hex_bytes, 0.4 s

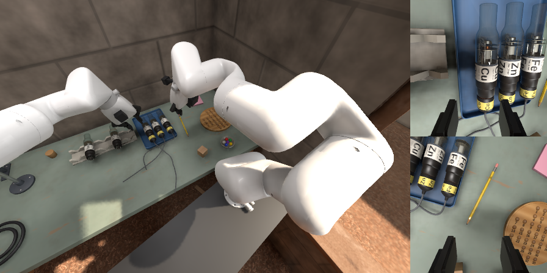R -90 457 522, -14 95 29, 64 -14 75, 47. L -319 532 500, 24 95 18, 81 -30 50, 44. Camera 650, 0 78 62, 100 0 0

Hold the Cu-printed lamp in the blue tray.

8917A5837AD481796577C87288591F8238C07F4805
